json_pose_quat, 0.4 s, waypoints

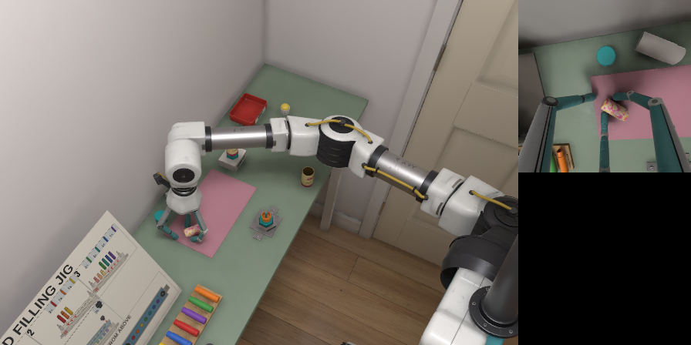R 697 65 18, 5 9 -99, -47 -87 -10, 37, tips 0 -25 199, 22 13 199, -22 12 199. Base. Camera 164 470 1161, 35 -48 -81, -81 -59 0
{"arm": {"position": [0.697, 0.065, 0.018], "rotation": [0.049, -0.968, 0.246, -0.015], "gripper": 0.037, "thumb": [0.000, -0.025, 0.199], "index": [0.022, 0.013, 0.199], "middle": [-0.022, 0.012, 0.199]}, "base": [0.000, 0.000, 0.000]}

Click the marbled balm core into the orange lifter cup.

{"arm": {"position": [0.698, 0.069, 0.019], "rotation": [-0.056, -0.967, 0.248, 0.013], "gripper": 0.039, "index": [0.022, 0.013, 0.200], "middle": [-0.022, 0.013, 0.199]}}
